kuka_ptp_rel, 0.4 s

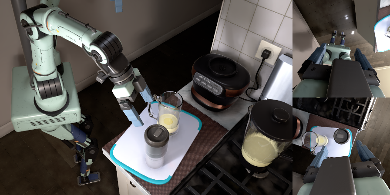R joints 83 -15 26 82 10 64 -24, 243 -550 277, 36 -29 -89, -59 -81 3, 94. L joints -72 31 -45 46 1 115 29, 296 -18 353, 0 0 -100, 0 -100 0, 94. Torso joints 313. Camera 78 -1032 868, 23 65 -72, 95 -32 2

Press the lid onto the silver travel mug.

R: PTP_REL {A1 0.00, A2 -0.02, A3 0.06, A4 -0.04, A5 -0.04, A6 0.04, A7 0.07}
R: GRIP(94.0)
